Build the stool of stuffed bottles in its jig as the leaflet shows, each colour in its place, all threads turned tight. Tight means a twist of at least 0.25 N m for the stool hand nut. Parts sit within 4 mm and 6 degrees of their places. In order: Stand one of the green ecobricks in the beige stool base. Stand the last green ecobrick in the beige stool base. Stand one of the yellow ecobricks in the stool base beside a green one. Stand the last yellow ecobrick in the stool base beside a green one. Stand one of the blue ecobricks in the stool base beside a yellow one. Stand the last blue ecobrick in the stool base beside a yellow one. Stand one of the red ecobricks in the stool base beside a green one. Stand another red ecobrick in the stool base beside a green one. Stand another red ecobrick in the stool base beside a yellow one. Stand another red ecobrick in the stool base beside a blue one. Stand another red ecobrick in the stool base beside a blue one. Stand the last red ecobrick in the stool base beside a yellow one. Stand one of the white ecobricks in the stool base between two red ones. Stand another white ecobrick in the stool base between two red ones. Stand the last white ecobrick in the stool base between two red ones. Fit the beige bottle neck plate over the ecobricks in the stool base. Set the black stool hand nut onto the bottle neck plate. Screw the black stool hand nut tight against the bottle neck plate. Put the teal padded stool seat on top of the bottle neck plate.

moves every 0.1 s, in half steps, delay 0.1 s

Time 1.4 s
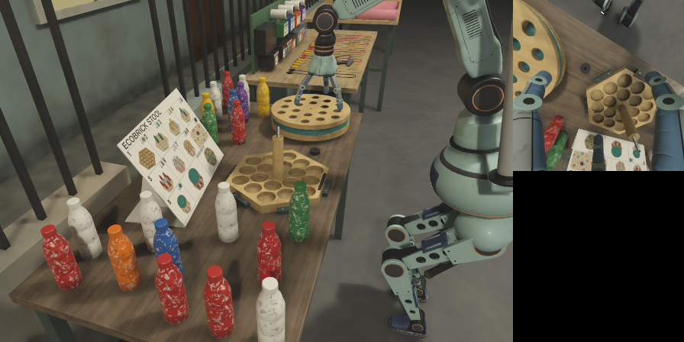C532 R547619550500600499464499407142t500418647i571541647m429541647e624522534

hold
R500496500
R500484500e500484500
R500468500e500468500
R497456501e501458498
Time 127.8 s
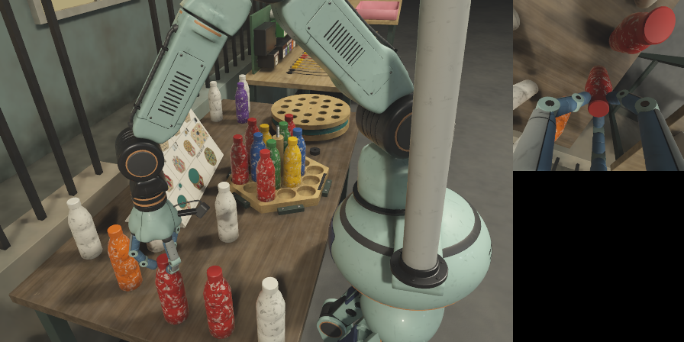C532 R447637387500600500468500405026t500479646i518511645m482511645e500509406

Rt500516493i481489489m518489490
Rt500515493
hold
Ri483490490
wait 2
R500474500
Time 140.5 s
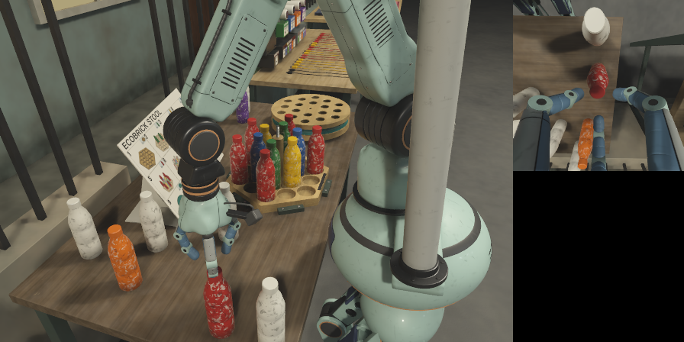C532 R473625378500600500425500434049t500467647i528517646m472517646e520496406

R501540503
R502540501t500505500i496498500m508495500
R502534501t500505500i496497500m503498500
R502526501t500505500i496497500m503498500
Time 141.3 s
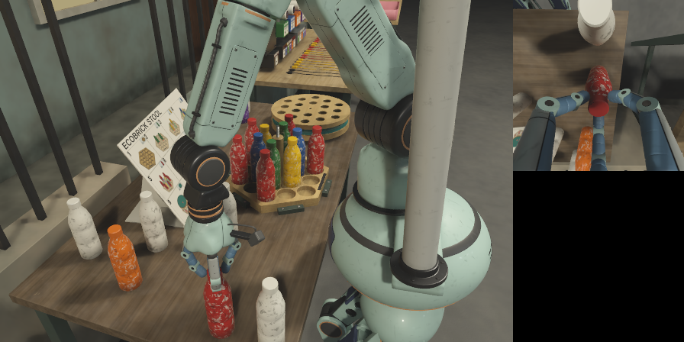C532 R473637378500600500425500434032t500476646i521512646m479512646e512501402

Rt500506498i492496497m507496497
Rt500512496i486492494m513492494
Rt500516493i481489490m518489490
hold
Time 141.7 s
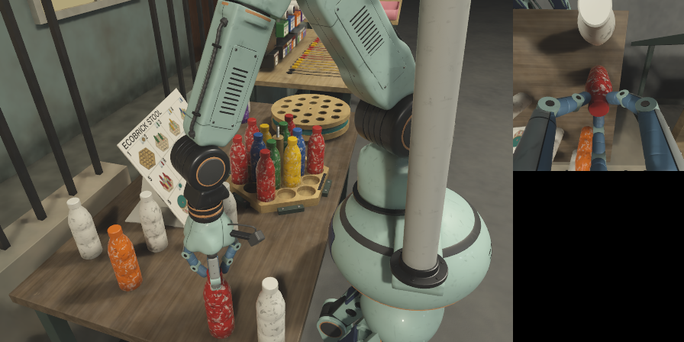C532 R473637378499600500425500434025t500479645i518511645m482510645e512501402

hold
R502474501
R503446504
R506422515
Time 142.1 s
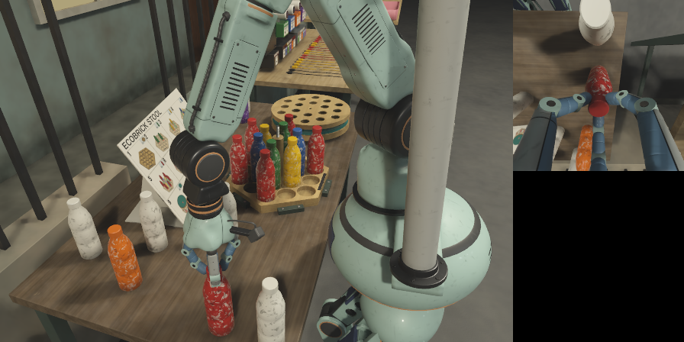C532 R473633378499600500425499434024t500480645i517510645m483510645e514500403

R513408527
R523412546
R529426564
R538446577
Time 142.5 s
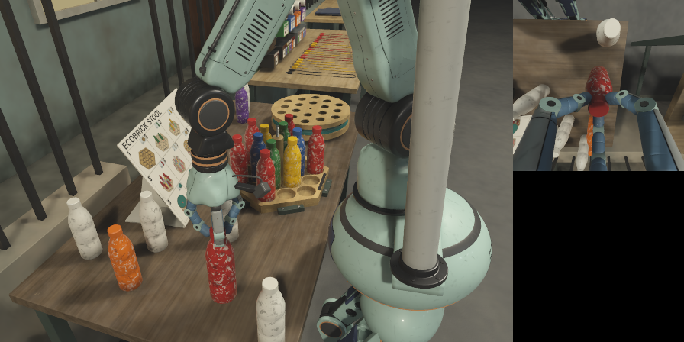C532 R477615386499600499425499434024t500480645i517510645m483510645e529491412

R542460586
R544470592
R547474594
R547476594
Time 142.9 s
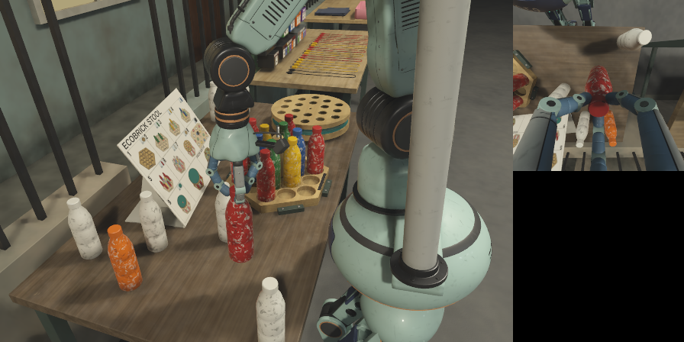C532 R487606405499600499425498434024t500480645i517510645m483510645e547486421

R546476595
R546476595
R548474596504500497500
R547476594
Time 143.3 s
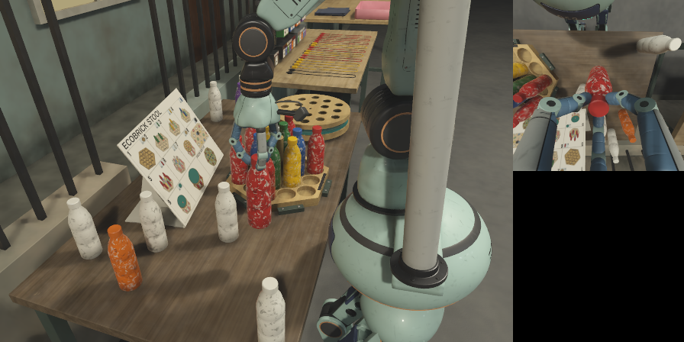C532 R497601426499600498425498434024t500480645i517510645m483510645e563485421

R544476594
R546476595
R548476596
R547476598
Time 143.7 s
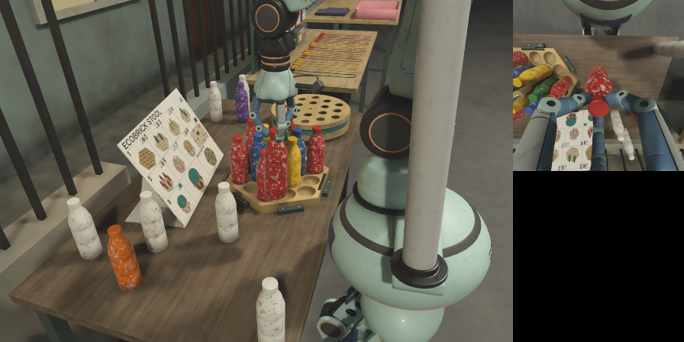C532 R507596446499600499425499434024t500480645i517510645m483510645e571485414

R545476597
R547476598
R548476596
R548476596502500496500
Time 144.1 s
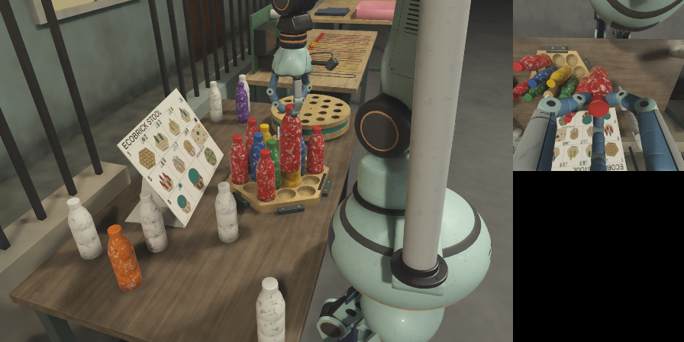C532 R517590467499600499425498434024t500480645i517510645m483510645e565485408

R548476596
R544478587
R538482577
R528486558
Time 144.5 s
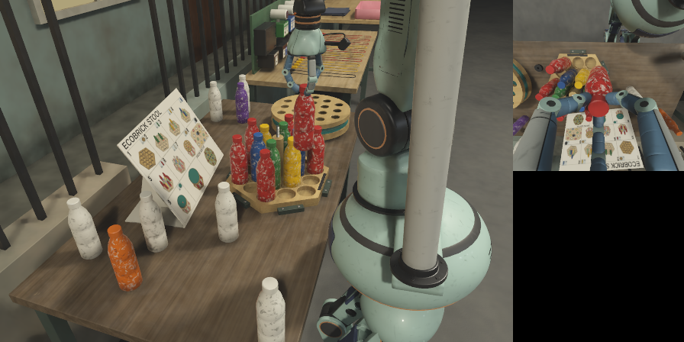C532 R526585486499600499425499434024t500480645i517510645m483510645e557485413

R518492539
R508496518
R503498506
hold
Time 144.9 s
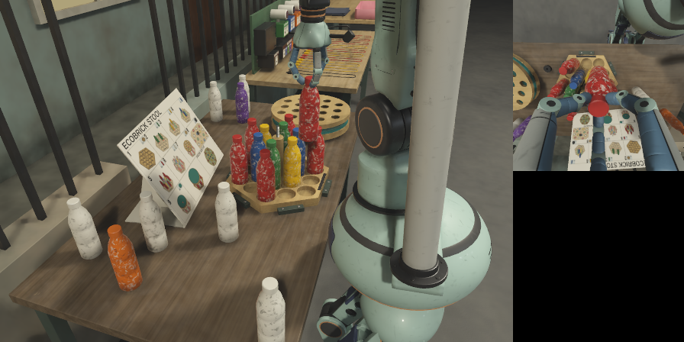C532 R530583493500600500425500434024t500480645i517510645m483510645e554485418

hold
Ri484489491m518491491
hold
hold
R498520499
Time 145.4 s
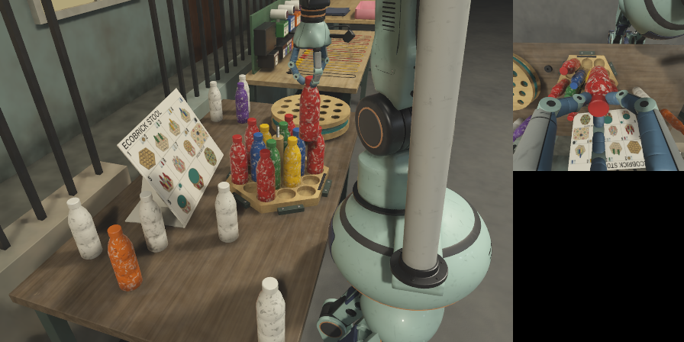C532 R530583493500600500425500434024t500480645i518510645m483510645e554485418

R496546498
R498568499
R499580497
R499592497
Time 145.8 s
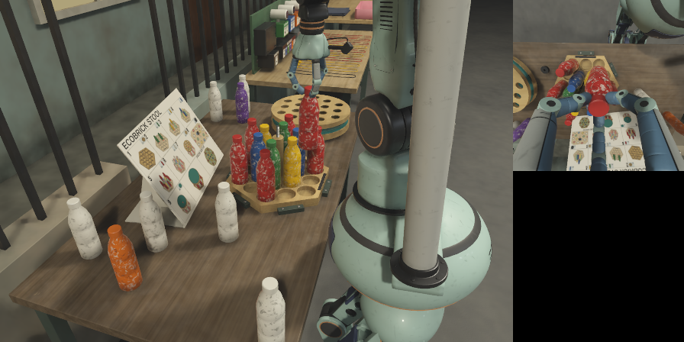C532 R529592493500600500425500434024t500480645i518510645m483510645e552485423

R501594498
R500596500i482490490
R500594500
R501582498
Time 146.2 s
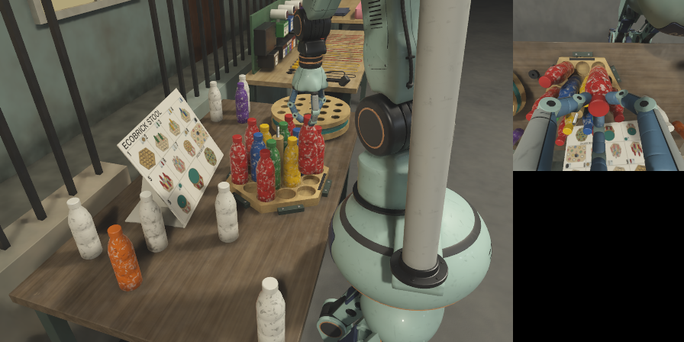C532 R529613493500600500425500434024t500480645i518510645m483510645e547488437

R501566498
R501552498m516490490
R500538500
R500532500
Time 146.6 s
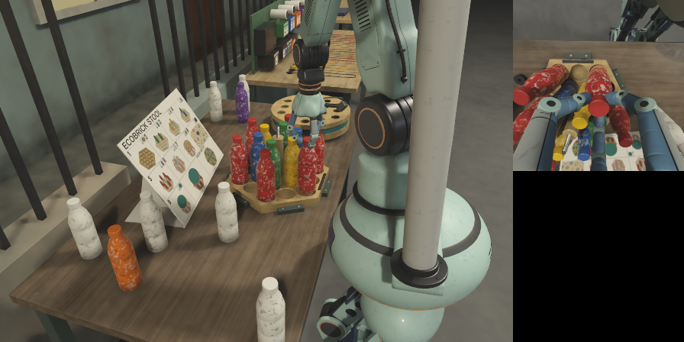C532 R529629493500600500425500434024t500480645i518510645m483510645e541493450

R500526500
R500514500
hold
hold
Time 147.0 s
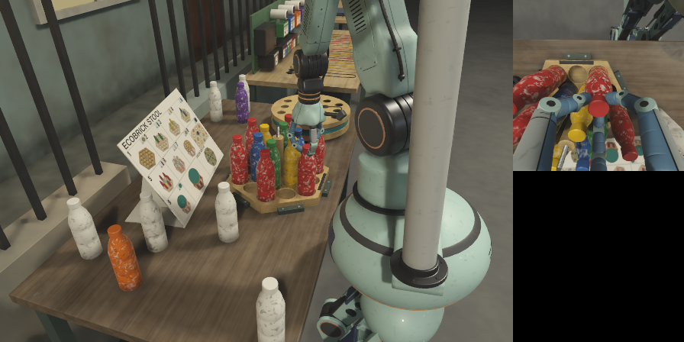C532 R529634493500600500425500434024t500480645i517510645m483510644e539495455

R500500500
hold
hold
hold
R500500500
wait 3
Ri483491491m516490491
Rt500507497i492496496m508495496
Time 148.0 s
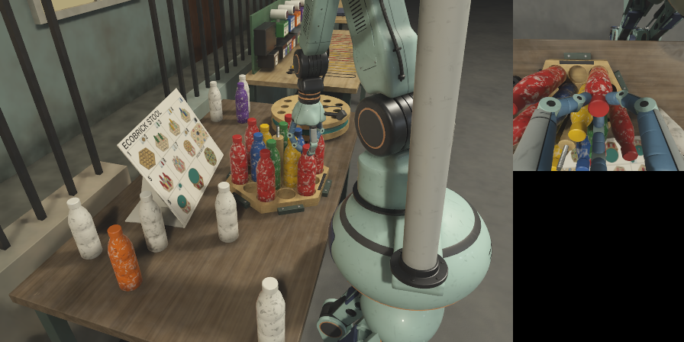C532 R529634493500600500425500434024t500480645i517510645m483510644e539495455

R498502499t500499500i500500501m500500501
Rt500498500i502501500m498501500
Rt500497500i502501500m498501500
hold
R500502500m499501500
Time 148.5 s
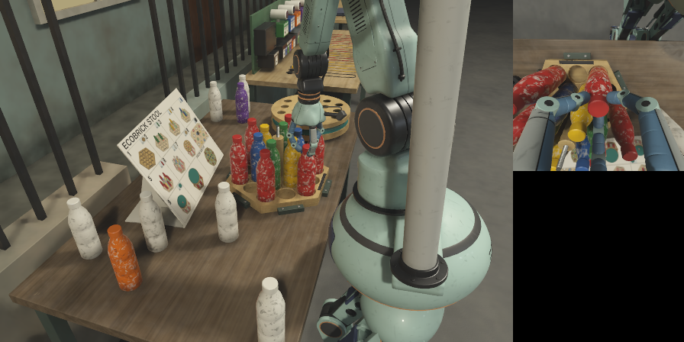C532 R529635493500600500425500434029t500477646i519511645m481511645e539495455

hold
Rt500499500
Rt500498501i502501501m498501501
Rt500497501i503501501
Ri503502501m497501501
Rm498501501
Rt500498500i502501501m497501501
R498484499t500493501i506504501m494504501
R496460498t500494500
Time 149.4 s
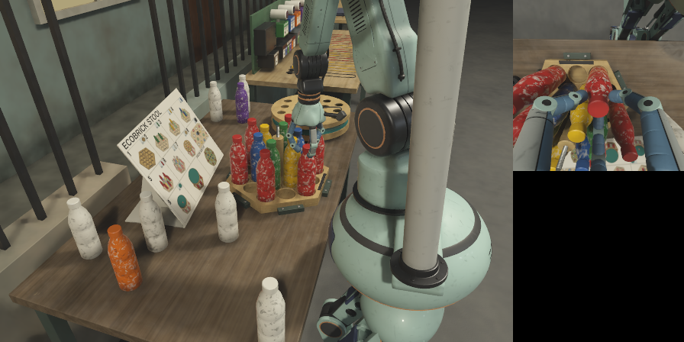C532 R529635493500600500425500434037t500473646i523513646m477513646e539495455

R483446493i505503500
R465446485
R449462481499506502500
R438482480498516504500
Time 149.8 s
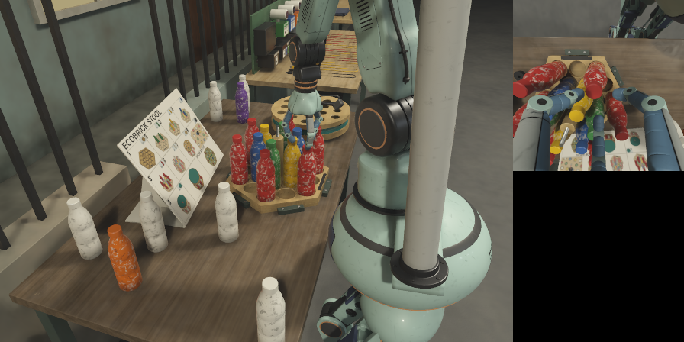C532 R525625491500600500425500434049t500467646i528517647m472516647e542491445

R426496473498522504500
R412502469498522504500
R402502463497520505500
R398502461497520505500
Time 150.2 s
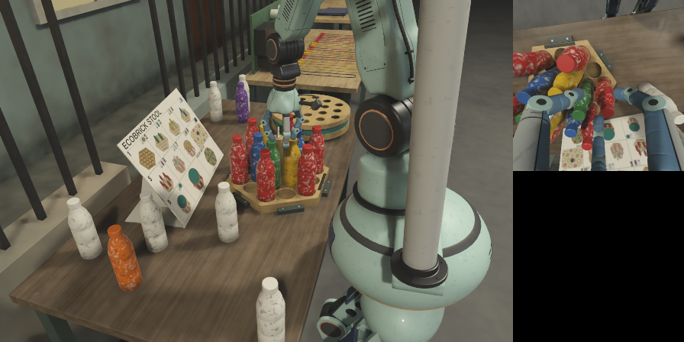C532 R509622485499600500416499445049t500467646i529517647m472517647e538491442

R399504464497520505500
R399504464499520506500
R399504464499520506500
R399502464497520505500
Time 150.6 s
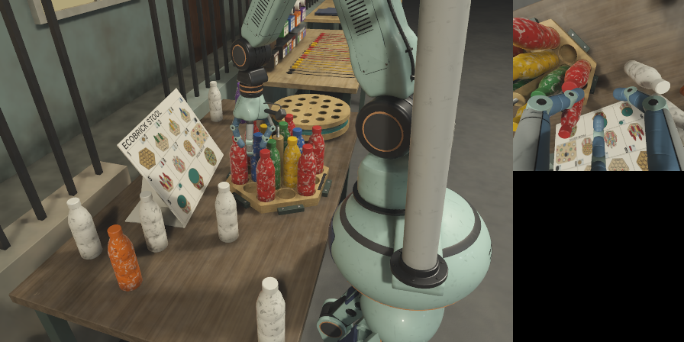C532 R487623477496600499409496459049t500467646i529517647m472517647e530493441

R397504463497520505500
R399504464497520505500
R399504464499520506500
R397504463499522506500
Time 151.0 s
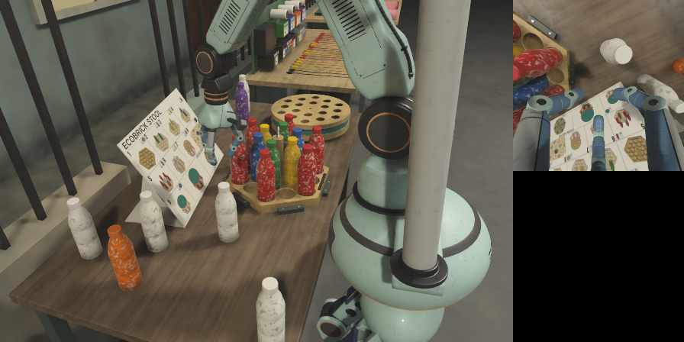C532 R465623468493600499404493473049t500467646i529517647m472517647e520498440

R397504463497522505500
R399504464497520505500
R399504464497520505500
R399504464499520506500
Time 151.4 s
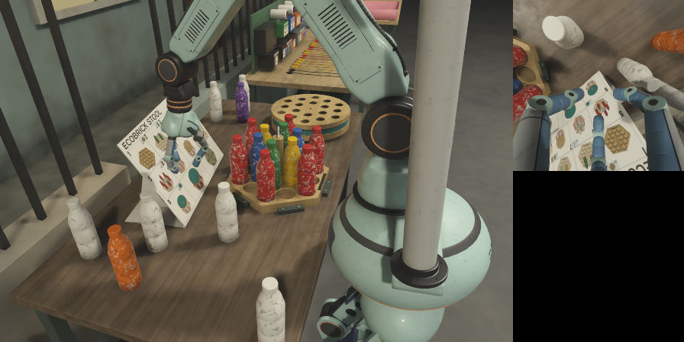C532 R443624460490600499401490489049t500467646i529517647m472517647e509504439

R400504462499520506500
R400502462497520505500
R399502464497520505500
R399504464500520504500
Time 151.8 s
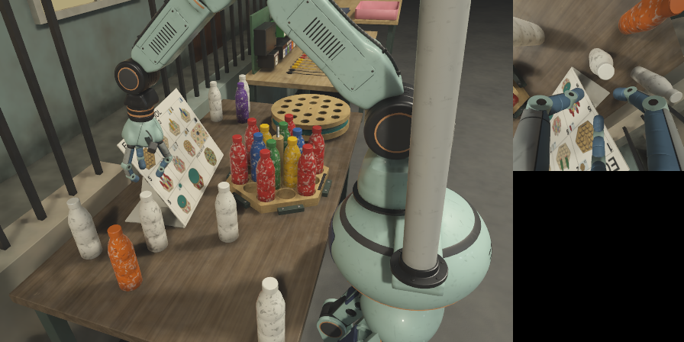C532 R420624452487599499401487505049t500467646i529517647m472517647e497513436

R402504463500520504500
R400504462499520506500
R405504465499520506500
R416502470497518505500
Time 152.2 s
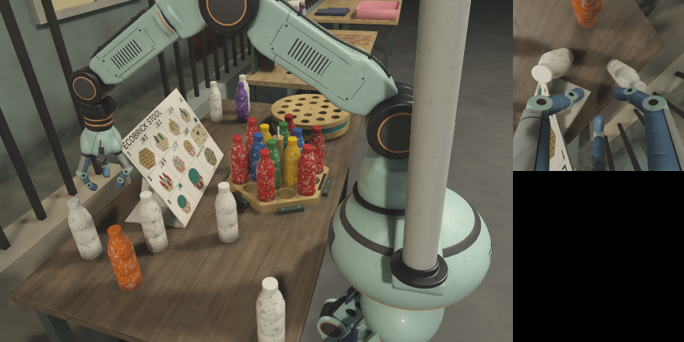C532 R398625443485599501403485521049t500467646i529517647m472517647e485527432

R434502475498514504500
R452502483500508504500
R473500490501504503500
hold
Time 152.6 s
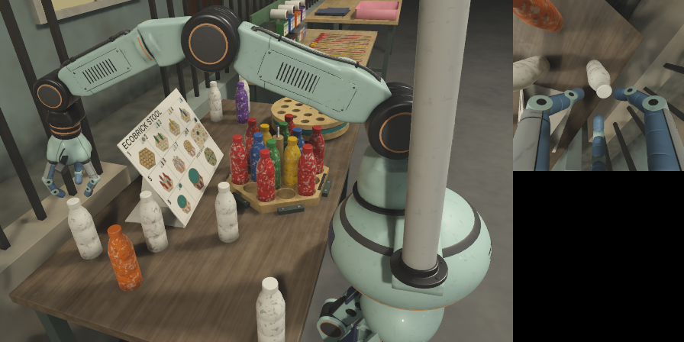C532 R383625438483599502406483531049t500467646i529517647m472517647e477541429

hold
R499500502499500502500
hold
hold
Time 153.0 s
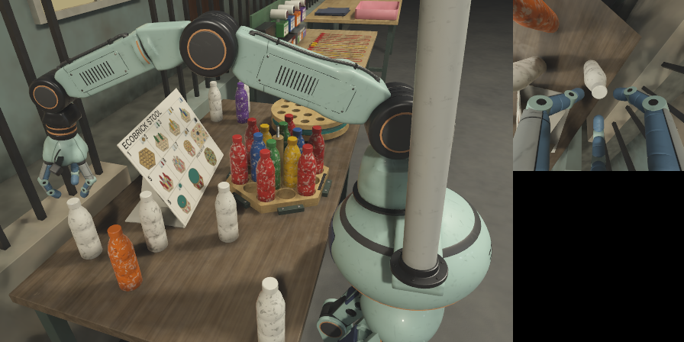C532 R382625437482598502407483532049t500467646i529517647m472517647e476542429

R500502500
R498516499
R495530497t500505500i496497500m504497500
R493536496501500498500
